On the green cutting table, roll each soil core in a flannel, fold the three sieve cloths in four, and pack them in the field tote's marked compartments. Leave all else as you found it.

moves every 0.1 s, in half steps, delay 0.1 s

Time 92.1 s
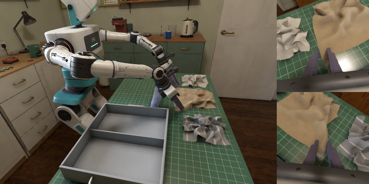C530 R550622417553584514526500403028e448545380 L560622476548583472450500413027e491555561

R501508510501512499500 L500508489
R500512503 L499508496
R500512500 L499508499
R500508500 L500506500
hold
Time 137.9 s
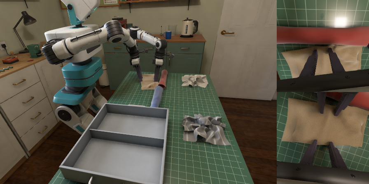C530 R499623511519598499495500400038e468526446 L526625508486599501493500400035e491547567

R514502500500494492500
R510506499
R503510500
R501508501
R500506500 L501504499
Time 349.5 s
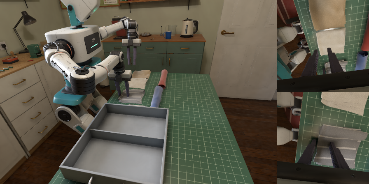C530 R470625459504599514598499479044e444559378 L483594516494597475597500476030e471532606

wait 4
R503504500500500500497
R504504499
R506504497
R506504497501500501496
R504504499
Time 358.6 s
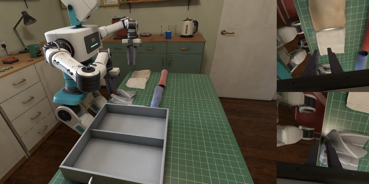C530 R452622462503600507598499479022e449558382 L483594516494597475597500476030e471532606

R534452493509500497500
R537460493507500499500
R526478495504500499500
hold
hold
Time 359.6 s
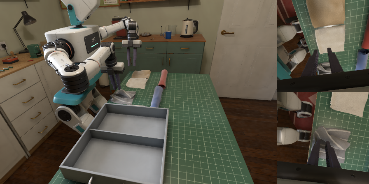C530 R462612457505598519598499478017e440554374 L483595510493596474596500474030e474532603

R526512448519506496500 L498518428496508501500e539498439
R524516455517506498496 L499518432496508501500e533498442
R519522468514504498500 L500516442494506500500
R516528482509502497497 L500518453494504500500
R513528488506502497500 L500516459496504501500
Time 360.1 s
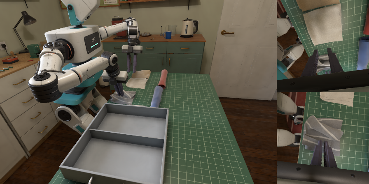C530 R468617445509594533596501473000e418556363 L483600493490595472595500467030e484533588

R510524490506502497500 L500514462496504501500
R504518493504502499500 L499510470
R503514497 L498506480497502500500
R501512499 L499506484
R500512500 L500506486497500500500
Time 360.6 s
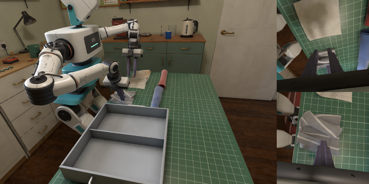C530 R470622444510593536596501472000e414557362 L483603484489595469594500465030e487535580

R500510500 L499506487499500501500
R500506500 L499504490
R503504500500498500500 L502502493
R507502499500496500500 L500502494499502499500
R513502499500496500500e510496502 L500504492
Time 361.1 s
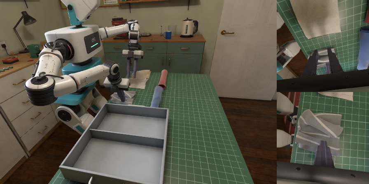C530 R470624444510593536596500473000e415558362 L483605481488594469593500464030e488536578

R516502499500494500500 L500504489
R519500496500494500500 L500504489
R517502498500494500500 L500504489
R518502499500494500500 L500504489500502500500
R520502498499494499500 L500506489
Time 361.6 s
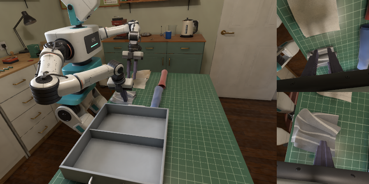C530 R475624443507593537598501479000e418558363 L483606478488594468593499464030e489537575

R519502496499494499500 L500506489
R517502498501494499500 L500504489
R514502498501494499500 L502502490
R511502498 L502502493
R507502499
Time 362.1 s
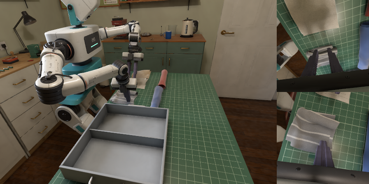C530 R478624443506592538599500484000e421559364 L483607476488594469593499463030e490537572

hold
hold
R504502499 L499508487503498500515e503496483
R507502499 L495518474504496499500e505492462
R507502496 L493528460509494497500
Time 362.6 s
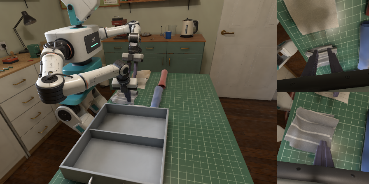C530 R480624442506592538599500484000e422559365 L483608474488595470593500464030e490537570

R509502495 L491534456510492496500
R510502496 L491536459510494496500
R509502497 L492536469509496497500
L496532484
L499528496
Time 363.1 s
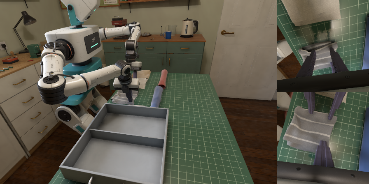C530 R482624442506592538599500484000e423559365 L480618463492597477595500469045e492538553

L500524500
L500522500
L501520499
L501516499
L500512503
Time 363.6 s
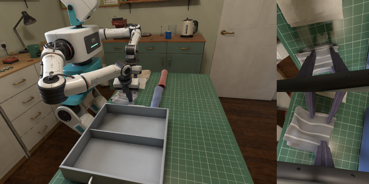C530 R482624442506592538599500484000e423559365 L481623463493597477595500469045e492542552

L499506501
L500502500
hold
R501494499 L500492500
R501482499 L500480503
R506462497 L502462511e498472510
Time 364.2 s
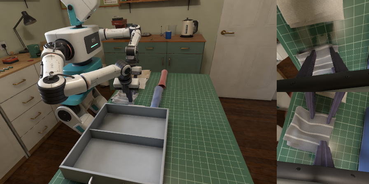C530 R482624442506592538599500484000e423559365 L480624463493597477595500469045e492542552

R511448495 L505448523
R522440491 L507440537
R526444489 L507444543
R519466493 L505466528
R504490499
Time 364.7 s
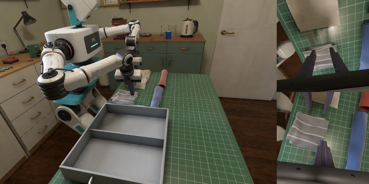C530 R486610440506592538599500484000e425555365 L482610471493597477595500469045e491535561

L500500500501500499500
hold
hold
R513498499499500501540 L502496520500498500500
R526496498496500501540 L504490543
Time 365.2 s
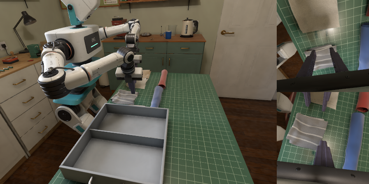C530 R487609439506592538599500484000e426554366 L482609472493597477595499469045e491534562

R537494498493502501540 L509482568500498500500
R547492497493504501540 L512478585501498501500e479488586
R551492496493504501540 L511476594501496501500e470488594
R552494497492502500532 L510478595e463494595
R550496497490502501500e543484528 L510480595500498500500e456500593
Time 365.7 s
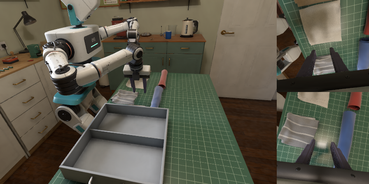C530 R497607439505594533598501482059e435553371 L484604491494597477596499472045e486532582

R545498499490504501500 L508486596501498501500
R544500500490504501500 L507490598503496500500
R544504500490504501500 L506492596
R544506500492504500500 L506492596503498500500
R541506500492504500500 L507494598504498502500
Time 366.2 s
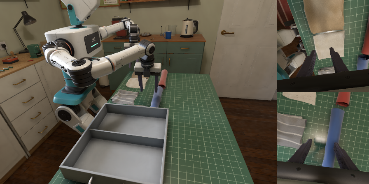C530 R510607438504597524598501479072e447550379 L486600518495597477597499474045e471534607

R533508500493502501500 L507500592504498502500e436510555
R524510499494502500500 L507504584503498500500
R517514501 L509506580504498499500
R513514502497502500500 L508510575
R510512502 L507508560
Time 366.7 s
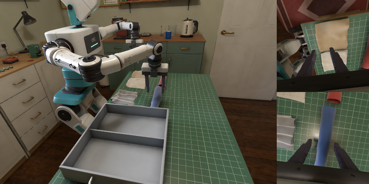C530 R519609438504598518597500477072e453550386 L488600543495598479597499476045e453539622

R507508499 L504506543
L504502521503498500500
hold
R501500501
hold
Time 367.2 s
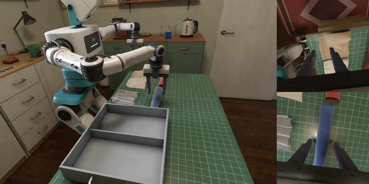C530 R520611439504598517597500476072e454551387 L489601553495598480597500477045e446541626

R500502500
R501512501
R501524504
R501534504
R500540500
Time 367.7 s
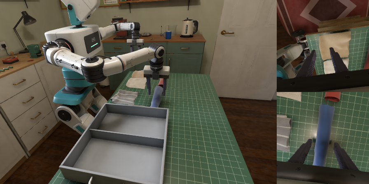C530 R520614439504598517597500476072e454552387 L489601553496598480597500477045e446541626

R500540500
R500536500
R500524500
R500516500
R500508500
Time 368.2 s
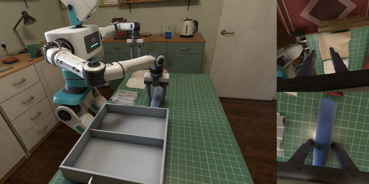C530 R520623439504598517597501476072e454556388 L489601553496598480597500477045e446541625

hold
R500500500
hold
R500500500500500500495
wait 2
R500500500500500500495
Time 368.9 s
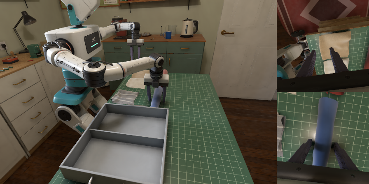C530 R520625439504598517597500476068e454557388 L489601553496598480597500477045e446541625

hold
R500500500500500500495
hold
R500500500500500500495
hold
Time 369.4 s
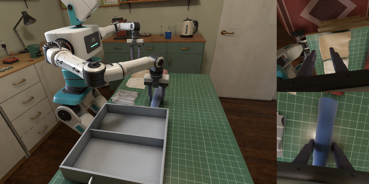C530 R520625439504598517597500476058e454557388 L489601553496598480597500477045e446541626

R500500500500500500495
hold
R500500500500500500495
hold
R500500500500500500495
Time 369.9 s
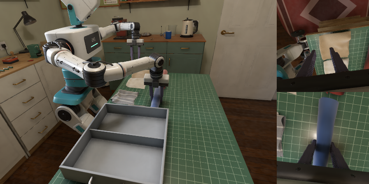C530 R520625439504598517597500476043e454557388 L489601553496598480597500477045e446541626

hold
R500500500500500500495
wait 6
R501490499
R503478500
R503464500
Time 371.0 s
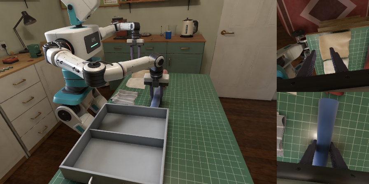C530 R520624439504598517597501476040e454556388 L489601553495598480597500477045e446541626

R501452501
R501438499500502500500
R500426494500506500500
R496426487500510500500
R489436480500512500500
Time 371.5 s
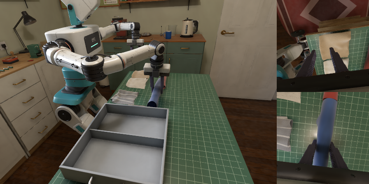C530 R521608438504598517596500473040e454550388 L489601553495598480597500477045e446541625

R482454473500522500500
R480468467500532500500
R476478462500534500500
R472482458500536500500
R470482457500536500500
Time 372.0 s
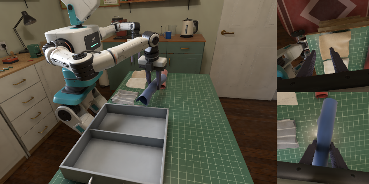C530 R515598429509598515586500449040e448545380 L489601553495598480597500477045e446541625

R473482457501536501500
R473482457500536503500
R472484458499534501500
R472486458500534500500
R472490458500536500500
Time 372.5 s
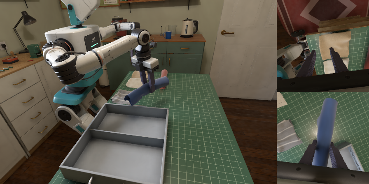C530 R508594418513598511564500423040e438544372 L489601553495598480597500477045e446541626

R471494461500536500500
R473496462499536501500
R471498464499536501500
R471500464500536500500
R471500464501534501500e459494483
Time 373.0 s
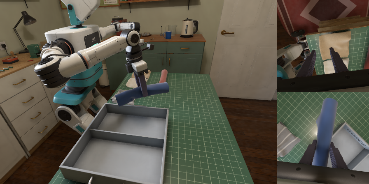C530 R500593407517598506533500406040e427544366 L489601553495598480597500477045e446541626

R471500464501534501500
R473500465499536501500
R471500464499536501500
R471502464500536500500
R473504465500534500500
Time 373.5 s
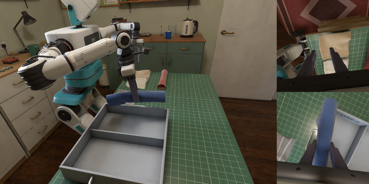C530 R493593397517599501503500400040e417543362 L489601553495598480597500477045e446541625

R474516470500528500500
R480530475500522500500
R486532483500514500500
R492526488500508500500
R496512496
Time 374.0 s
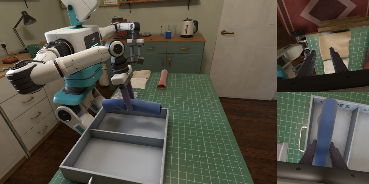C530 R487600389517599497478501402040e409545360 L489601553495598480597500477045e446541625

R499502499
hold
hold
hold
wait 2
R499510496
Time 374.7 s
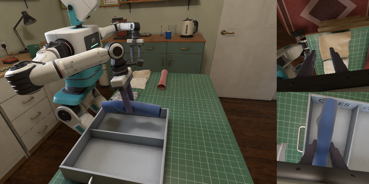C530 R486601389517599496477500403040e408546360 L489601553495598480597500477045e446541625

R498522489
R496536484
R495546483
R496546487
R499540496
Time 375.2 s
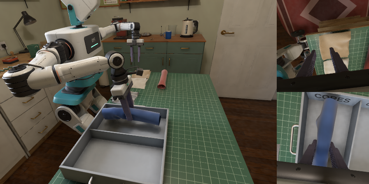C530 R486609386517599497477500403040e405547359 L489601553495598480597500477045e446541625

R500530503
R503522509
R502518514
R504516519
R504514519
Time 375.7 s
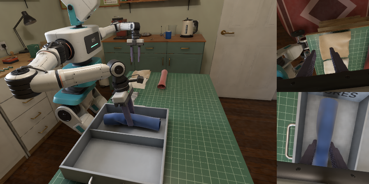C530 R486618387517599496477500403040e406549359 L489601553496598480597500477045e446541625

R504512519
R504508519
R504506516
R502506511
R501504507
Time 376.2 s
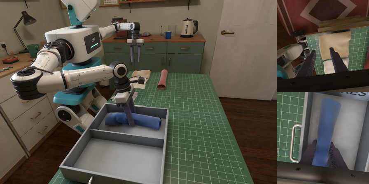C530 R487622392517599496477500403040e409551360 L489601553495598480597500477045e446541625

hold
R500502503
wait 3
R499502501501500501512
hold
R500502500
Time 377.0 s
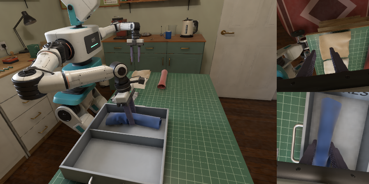C530 R487622393517598496477500403040e409551360 L489601553496598480597500477045e446541625

hold
hold
hold
hold
R500500497
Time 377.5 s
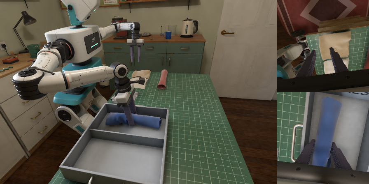C530 R487622393517599497477501403052e410551360 L489601553495598480597500477045e446541625

hold
hold
R499500499
R499498499
R500490500
R500480500
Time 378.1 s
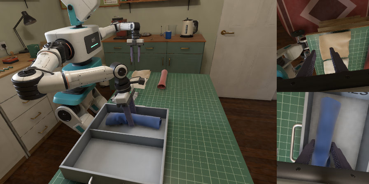C530 R487622392517599497477501403052e409551360 L489601553496598480597500477045e446541625

R500466500e503484500
R500452500
R500442500
R500434500
R500434500
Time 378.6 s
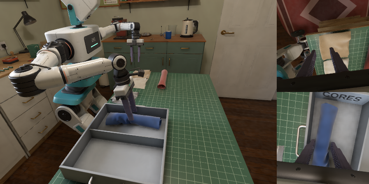C530 R487611392517599497477501403052e409548360 L489601553496598480597500477045e446541625

R500440500
R501458499
R500482500
R500496500
hold
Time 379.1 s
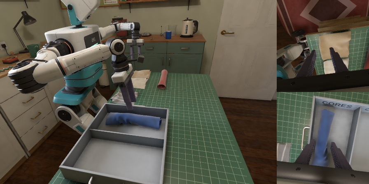C530 R487598392517599497477501403052e410545360 L489601553495598480597500477045e446541625

hold
R512498519499492499520
R526494542499484496500
R539490568499474496500 L501502501
R550486585500468494500
